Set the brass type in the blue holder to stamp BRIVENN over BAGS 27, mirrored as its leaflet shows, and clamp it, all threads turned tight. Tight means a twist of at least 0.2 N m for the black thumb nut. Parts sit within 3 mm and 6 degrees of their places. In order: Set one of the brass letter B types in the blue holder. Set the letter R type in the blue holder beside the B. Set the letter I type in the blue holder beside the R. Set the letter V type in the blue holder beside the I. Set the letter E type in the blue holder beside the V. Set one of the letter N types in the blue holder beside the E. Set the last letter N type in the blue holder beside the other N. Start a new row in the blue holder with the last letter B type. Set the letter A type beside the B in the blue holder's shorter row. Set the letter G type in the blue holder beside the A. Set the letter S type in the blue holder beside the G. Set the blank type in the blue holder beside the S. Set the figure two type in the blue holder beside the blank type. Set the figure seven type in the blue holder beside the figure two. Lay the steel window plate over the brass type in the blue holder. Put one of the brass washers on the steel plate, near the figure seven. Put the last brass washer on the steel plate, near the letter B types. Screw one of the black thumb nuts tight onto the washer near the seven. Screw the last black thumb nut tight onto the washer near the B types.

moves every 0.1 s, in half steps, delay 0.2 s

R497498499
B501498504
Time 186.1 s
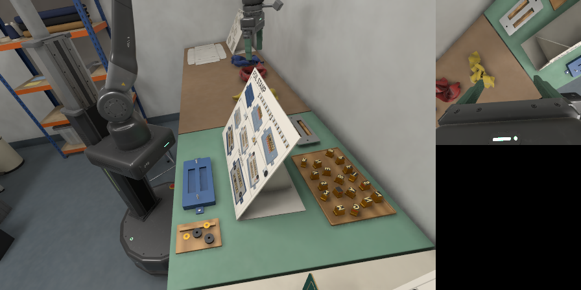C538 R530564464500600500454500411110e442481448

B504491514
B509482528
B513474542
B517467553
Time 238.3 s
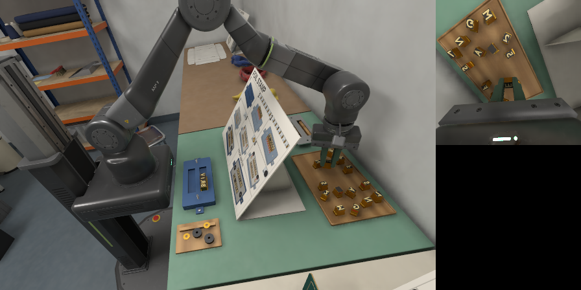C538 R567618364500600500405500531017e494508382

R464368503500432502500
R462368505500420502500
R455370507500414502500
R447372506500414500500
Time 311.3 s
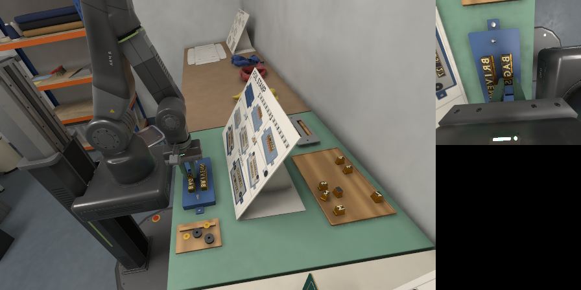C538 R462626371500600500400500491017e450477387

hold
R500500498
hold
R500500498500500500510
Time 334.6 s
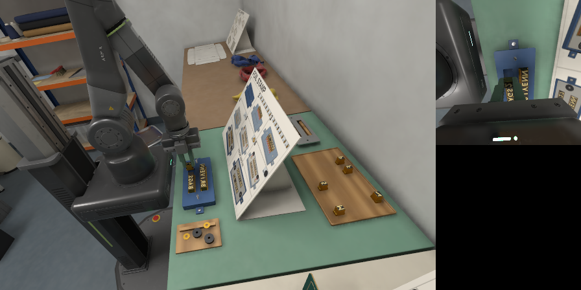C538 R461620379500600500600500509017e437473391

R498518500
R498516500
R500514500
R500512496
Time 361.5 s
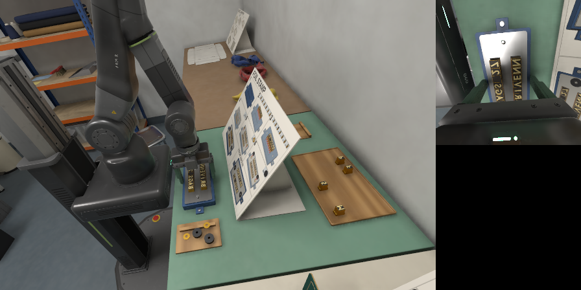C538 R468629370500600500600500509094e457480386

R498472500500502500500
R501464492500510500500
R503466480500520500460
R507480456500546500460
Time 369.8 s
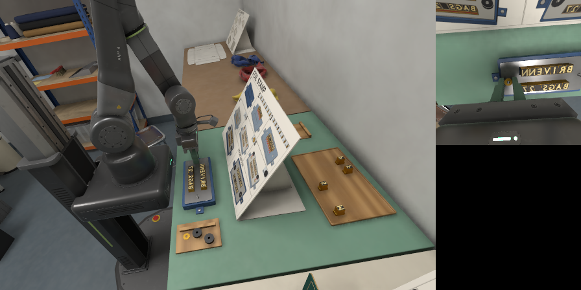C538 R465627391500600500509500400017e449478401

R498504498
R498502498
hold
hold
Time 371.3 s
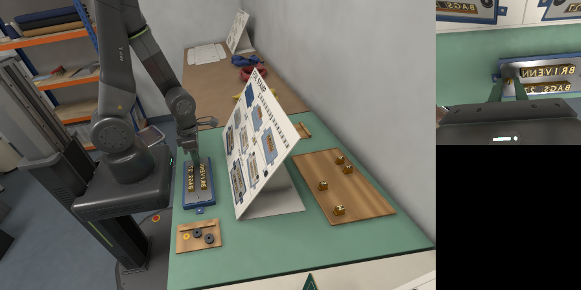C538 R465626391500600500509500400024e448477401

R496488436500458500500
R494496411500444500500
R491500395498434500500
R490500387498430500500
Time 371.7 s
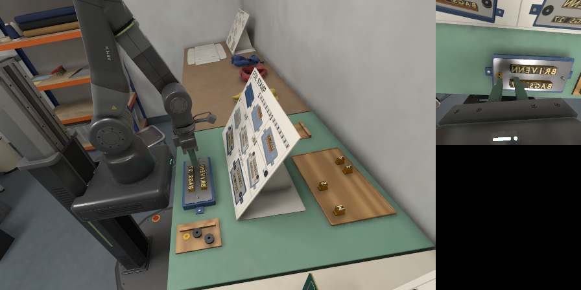C538 R465621380500600501532501405024e441474390

R490500385498428500500
R490500383498426500500
R488500383498424500500
R490500383498424500500
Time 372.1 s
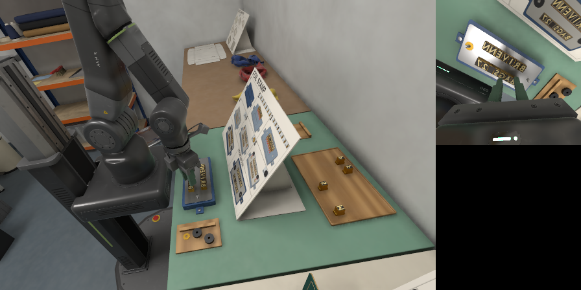C538 R463621356500600501576500435024e443475375

R490500389496430500500
R491504401496438500500
R493516427498454502500
R497526456498470502500
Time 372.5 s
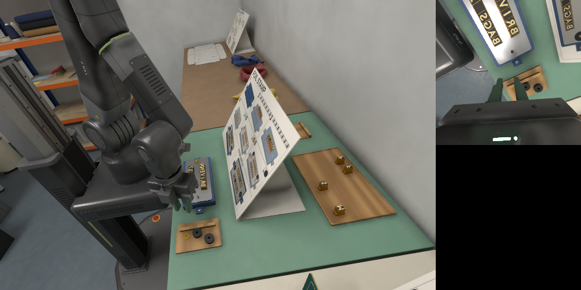C538 R461621334501600501597500478024e444477364

R499526480
R498520496498496500500
R498512502
R500504502
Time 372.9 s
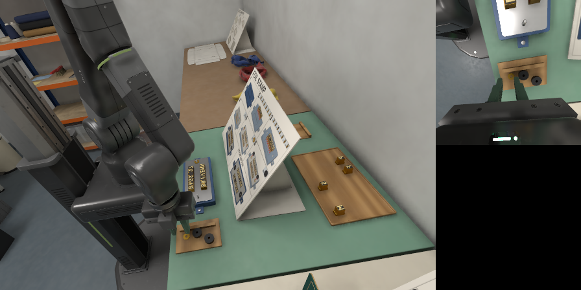C538 R460626323500600501600500502024e448481354

hold
hold
hold
hold
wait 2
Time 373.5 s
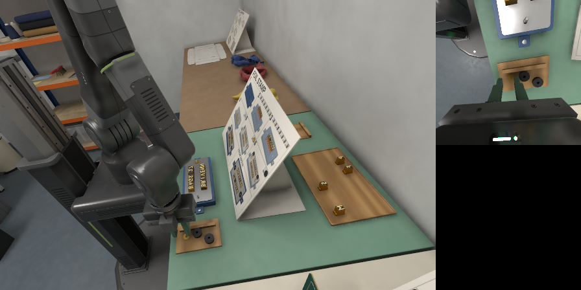C538 R460627323500600500600500502024e450482353

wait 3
R498506502
R498512504
R500516502
R500516502
R504510502
R510502501
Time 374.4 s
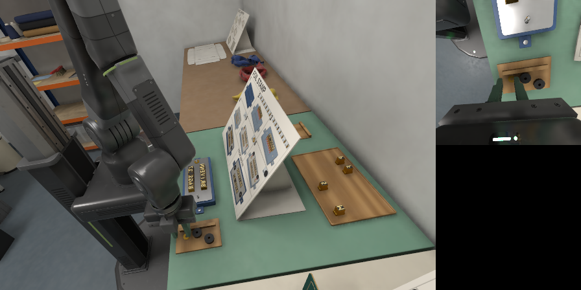C538 R460630323500600500600500502024e453484350

R510500501
R506502502
R504504502
R500506502
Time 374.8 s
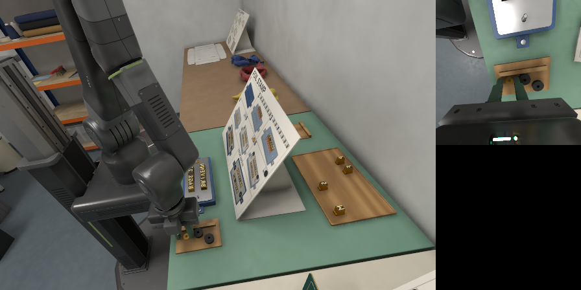C538 R461631323500600500600500502024e454484350

R498506500
hold
hold
R500500502500500500494
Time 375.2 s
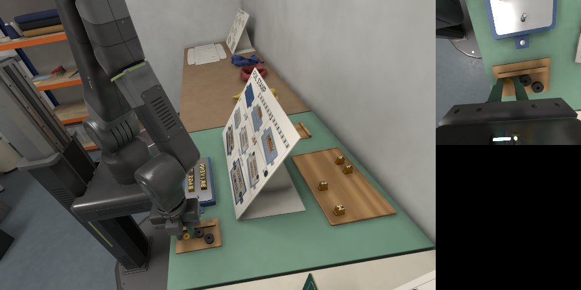C538 R462632323500600500600500502024e455485350

hold
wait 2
R500500502500500500494
hold
hold
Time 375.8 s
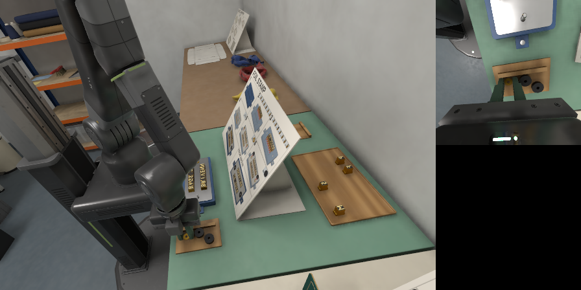C538 R462632323500600500600500502018e455485350

hold
R498486502500500500494
R500468502
R501450512
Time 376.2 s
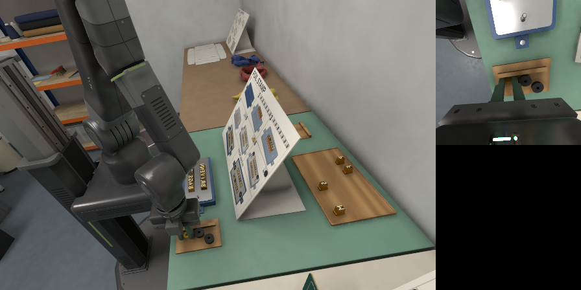C538 R462632323500600500600500502016e454485351

R506442526
R512458555
R518482581
R525498596
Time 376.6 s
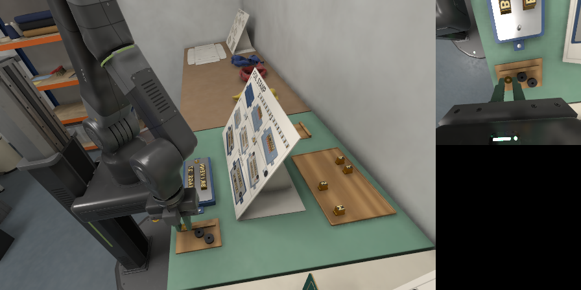C538 R463623326500600500600500502016e446479358

R523506596
R517510573
R511512547
R506508523
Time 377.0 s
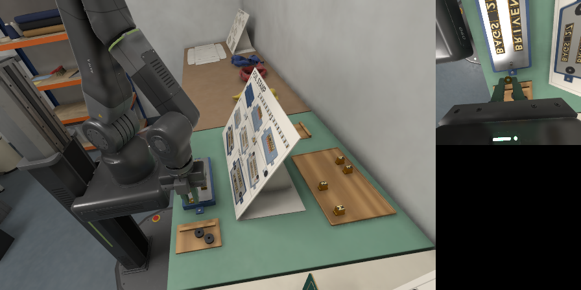C538 R467621345500600499600500502016e446476371

hold
hold
hold
R498502496
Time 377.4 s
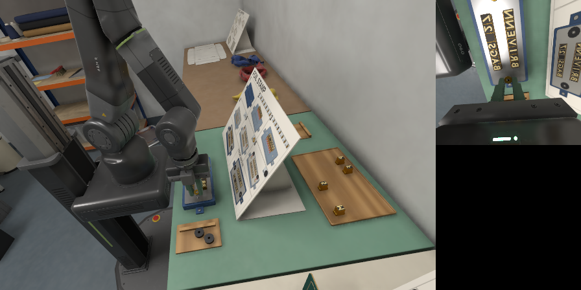C538 R469623351500600500600500502016e448477374

R498506494
R500508496
R500508500
R500506500
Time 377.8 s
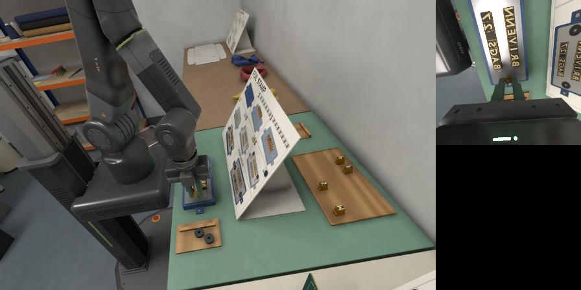C538 R469624350500600500600500502016e450478373

R500506500
hold
R498502502
hold
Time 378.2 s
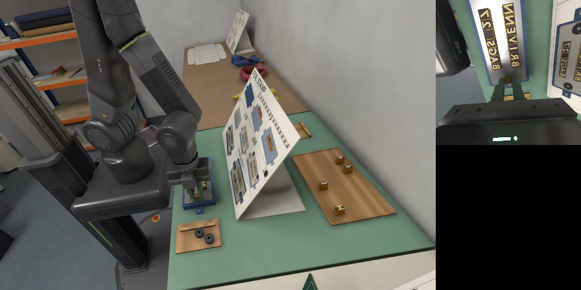C538 R469625350500600500600500502016e452478372

hold
R500506500
R500512500
R500512500
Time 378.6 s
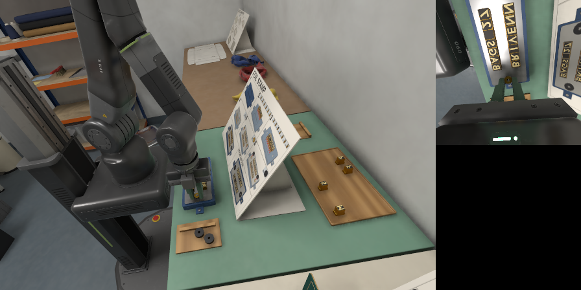C538 R469625350500600500600500502016e452478372

R498508502
R498504502
hold
hold
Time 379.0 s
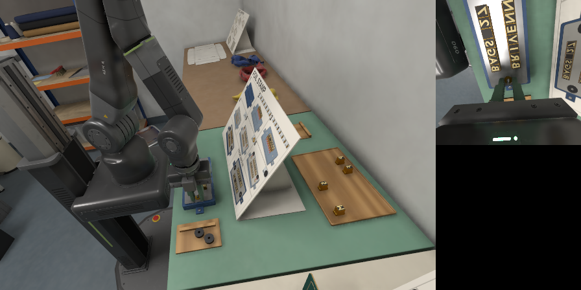C538 R469628350500600500600500502016e456480371

R500500500500500500510
R500500500500500500508
hold
hold
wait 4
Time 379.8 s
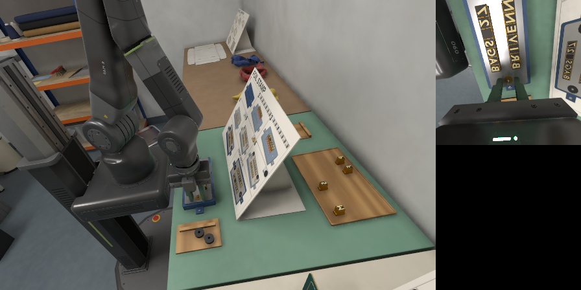C538 R469628350500600500600500502026e456480371

R498494502
R498482502
R500472494500496500500
R503468484500490500500
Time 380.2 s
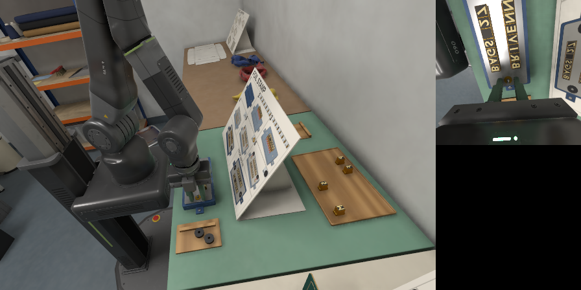C538 R469627350500600500600500502024e455480371

R511476463500478500511
R521488433500464500500
R526498410500450500500
R529502398498442500500
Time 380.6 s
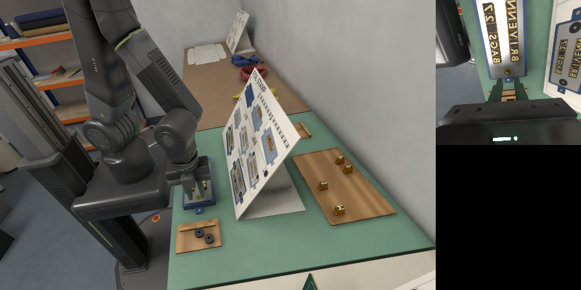C538 R470622346500600500599500511024e448477371

R527506406498446500500
R519516429498460500500
R511522457498476500500
R505522482498488500500
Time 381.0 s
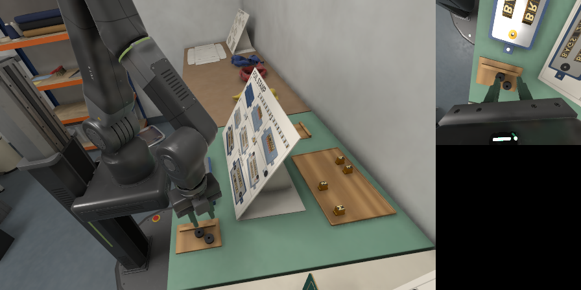C538 R476622325500600500588500548035e452481360

R500514498
R500506502
hold
hold
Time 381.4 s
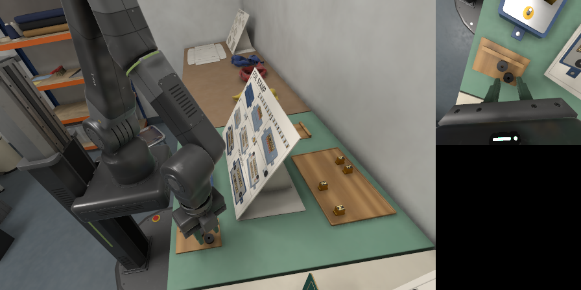C538 R478626319500600500581500558035e456484354

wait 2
R500506502
R500512502
R500518502
R498520502
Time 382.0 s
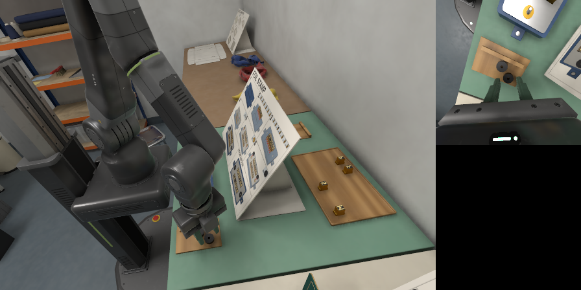C538 R478627319500600500581500558035e457485354

R498516502
R498508500
hold
R500500502
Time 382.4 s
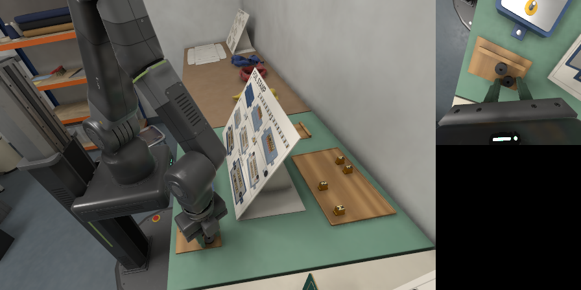C538 R478631319500600500581500558035e460487351

R500500502500500500465
hold
hold
hold
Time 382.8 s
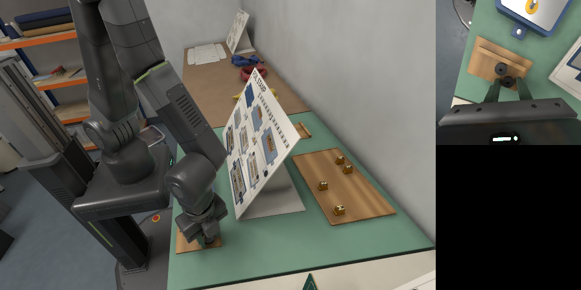C538 R478632319500600500581500558035e461488351

hold
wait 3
R498484502
R498466504
R497450514500494500500
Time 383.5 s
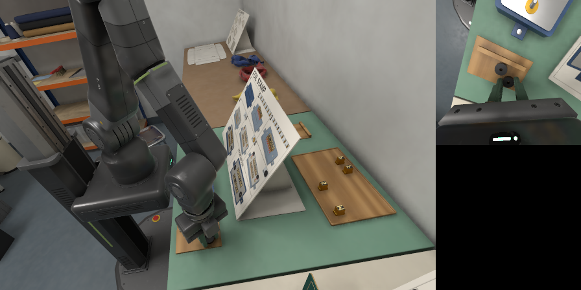C538 R478632319500600500581500558024e461488351

R494446530500486500500
R488462559500474500500
R484484589500460500500
R480496611500448500500
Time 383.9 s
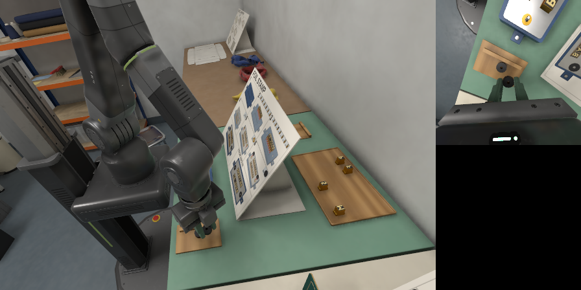C538 R477621324500600499577500564024e451480361

R477498623502442500500
R477500629502438500500
R477500631502438500500
R477500631502438500500
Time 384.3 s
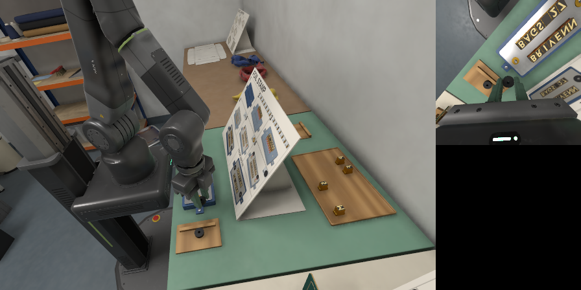C538 R473620345500600499551501586024e448477372

R475500629502440500500
R478502621502444500500
R480504607504450500500
R487508577504464500500
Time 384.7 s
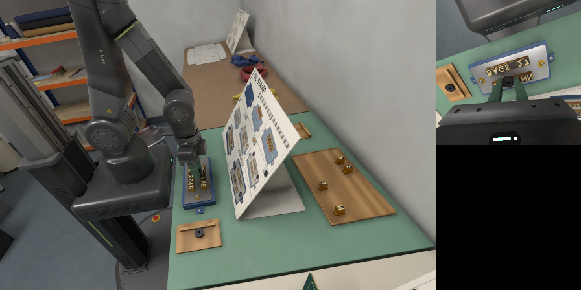C538 R468620373500600498507502600024e442474388

R491508547502478500500
R496506522502490500500
hold
hold
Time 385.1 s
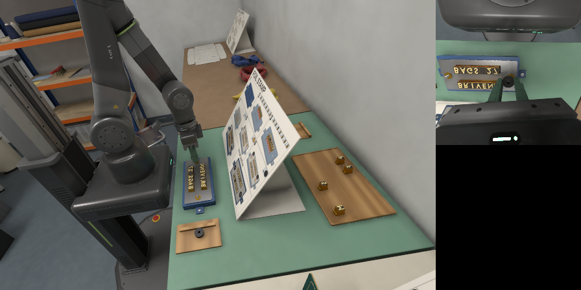C538 R465622390500600499479501598024e440474397

hold
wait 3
R500500498
hold
hold
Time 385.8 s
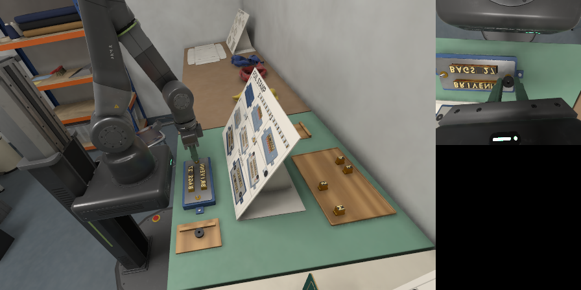C538 R465622391500600500478500597024e441475398

hold
R500504500
R502510500
R502512500
R500512500
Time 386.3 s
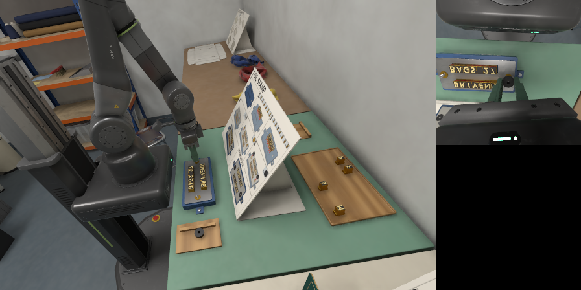C538 R465623391500600500478500598024e441475398

R498512500
R500512500
hold
hold
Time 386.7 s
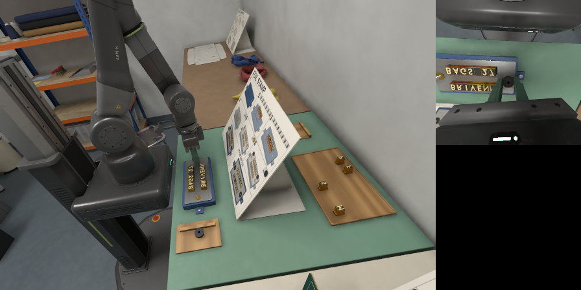C538 R465625391500600500478500598024e446477400

R500502500500520500500
R500502500500542500500
R500502498500572500500
R500502498500598500500
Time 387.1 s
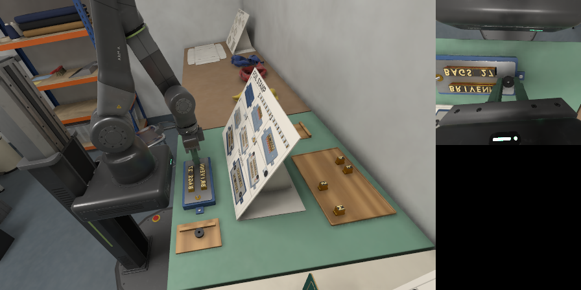C538 R465626391500600500483500599024e447477401

R500502498500610500500
R500502498500614500500
R500502498500616500500
R500502500500614500500
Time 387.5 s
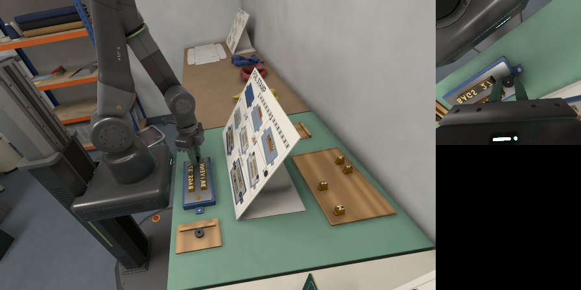C538 R465626391500600500547500588024e447477400

R498502500500614500500
R498502500500616500500
R500502500500616500500
R500502500500614500500
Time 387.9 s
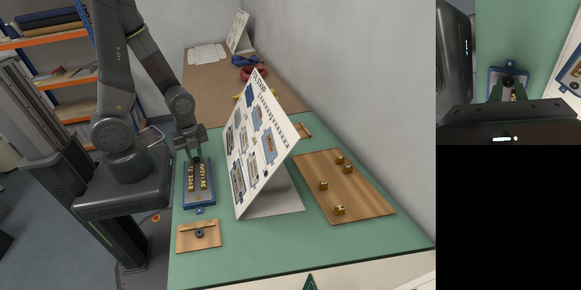C538 R465626390500600500598500522023e448477400

R500502500500614500500
R500502500500614500500
R500502500500614500500
R500502500500616500500
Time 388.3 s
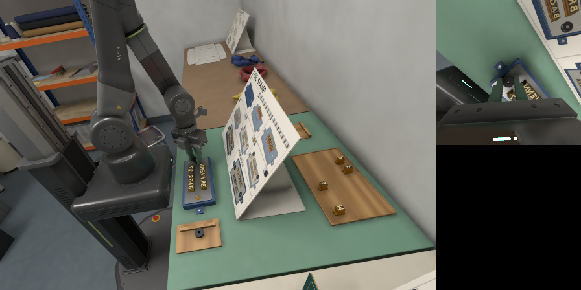C538 R465626390500600500580500440023e448477400

R500502500500616500500
R502500500500614500500
R502500500500614500500
R502500500500616500500
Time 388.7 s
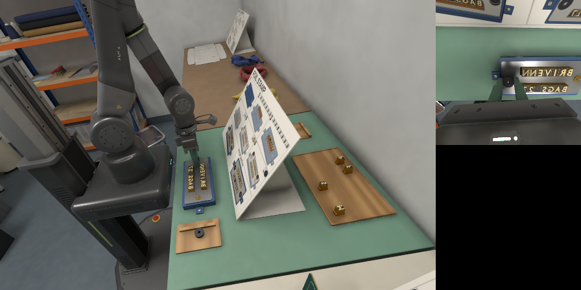C538 R465626391500600500507500400023e447477401

R502500500500616500500
R502500500500614498500
R502500500500614498500
R502500498500614500500
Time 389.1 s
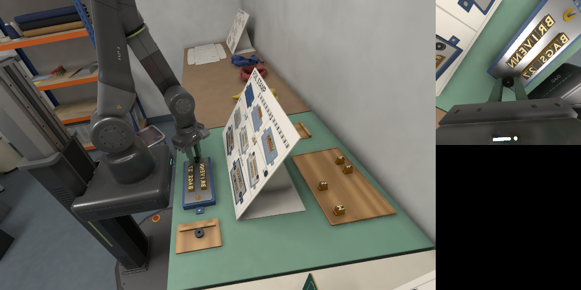C538 R465626391500600500428500430023e447477401

R502500498500614500500
R502500498500614500500
R502500498500612500500
R500500498498606500500
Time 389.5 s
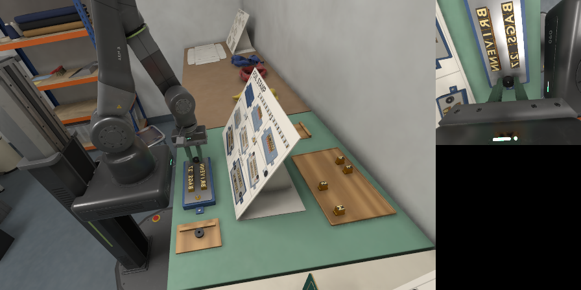C538 R465626391500600500400500509023e448477401

R500500498498582500500
R500500498500554500500
R500500498500528500500
hold
